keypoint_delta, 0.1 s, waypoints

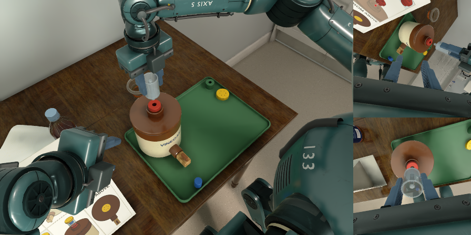R -71 443 403, 1 100 -1, 76 0 65, 37. L -129 404 200, 20 77 61, 25 -64 72, 40. Base. Camera 707, -2 82 57, 100 2 0

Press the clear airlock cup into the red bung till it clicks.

R501502500526501524470501476 L500500500500499500501500501 B500500500
